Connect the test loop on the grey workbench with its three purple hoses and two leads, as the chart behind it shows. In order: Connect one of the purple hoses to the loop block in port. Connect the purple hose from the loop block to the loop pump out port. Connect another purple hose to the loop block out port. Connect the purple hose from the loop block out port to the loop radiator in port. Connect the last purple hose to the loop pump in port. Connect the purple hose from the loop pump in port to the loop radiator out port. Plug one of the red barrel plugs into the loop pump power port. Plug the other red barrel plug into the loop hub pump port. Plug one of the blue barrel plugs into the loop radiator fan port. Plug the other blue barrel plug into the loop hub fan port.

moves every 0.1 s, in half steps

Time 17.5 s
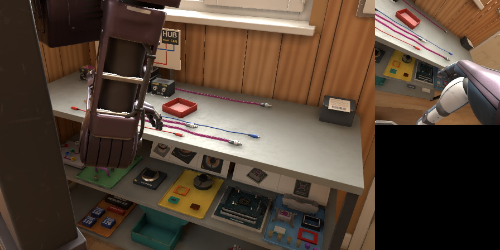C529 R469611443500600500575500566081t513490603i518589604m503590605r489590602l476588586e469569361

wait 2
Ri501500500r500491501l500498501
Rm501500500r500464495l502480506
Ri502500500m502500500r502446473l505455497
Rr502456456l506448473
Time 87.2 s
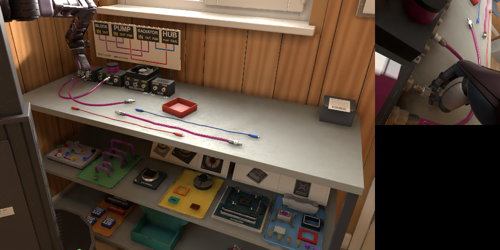C529 R373640622468594512571532438007t510527604i521545606m506548606r492535547l482535543e395550584

R504498507502498500500
R506498511502496500500
R506498511
R504498507
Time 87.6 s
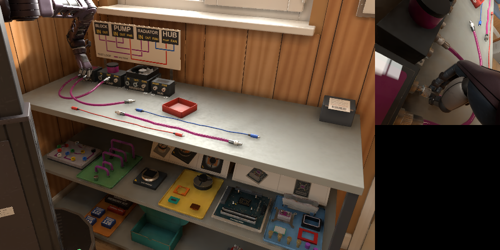C529 R374640624468594512573533439007t509527604i521545606m506548606r492535547l482535543e395551585

hold
hold
hold
R506498521
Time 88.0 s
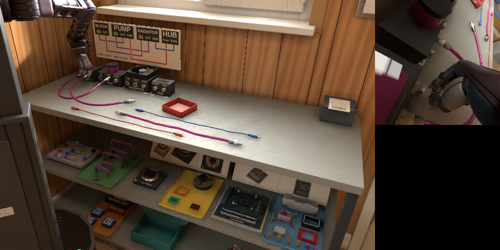C529 R374640624468594512573533439007t509527604i521545606m506548606r492535547l482535543e394551585

R512496538
R511496535
Rt511542475i493476487r500501500
hold
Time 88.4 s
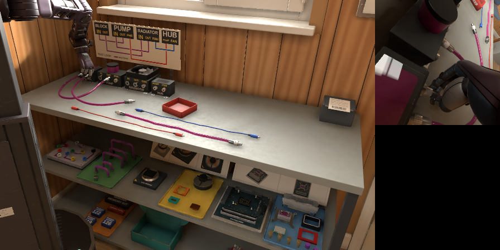C529 R375640627468594511572532439007t508528604i520546606m505550607r492535547l482535543e391554585

hold
R501498506
R499498496
R496498493
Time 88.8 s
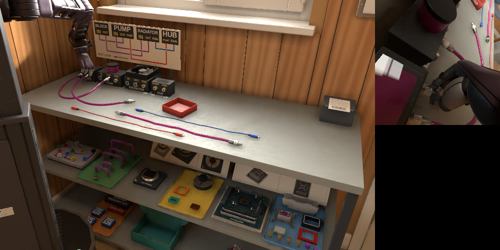C529 R375640627468594512572533439007t508528604i521546606m506549607r492536547l482535543e392553585

R496496491
hold
hold
R496498493
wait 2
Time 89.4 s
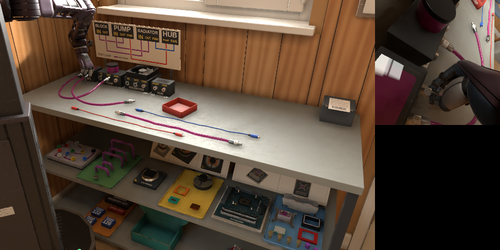C529 R375640627468594513572533439007t509528604i521546606m506549607r492536547l482535543e394552585

R499498496t509539478i493478489m497478486
R500498498t506522491i497492496m499490493r500500502l500500502
Rt504499499i499509499m500506497r500498507l501498506
R500498498t503491500i500515500m499511498r500499505
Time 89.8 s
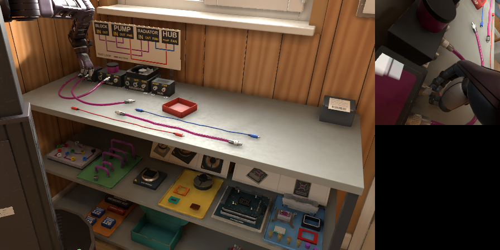C529 R375640627468594512572533439010t510528604i520548606m507551606r492535550l482534545e393552585

Rt503489501i500515499m499511499l500499503
Rt503489500i500510499m499508500r500500502l500500501
Rt501496500i499503499m499503500l500500502
Ri499499500
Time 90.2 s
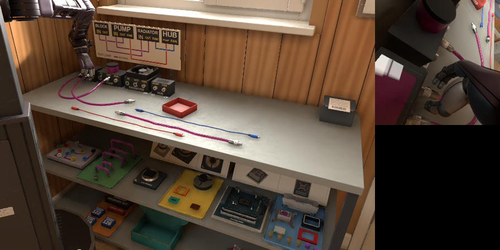C529 R375640627468594512572533439033t513517604i520562605m505562605r492534554l482533549e393552585

Rm500499500r500500501
R498492498t499501500r500500501
R500480498e498480500
R500464498e498462500
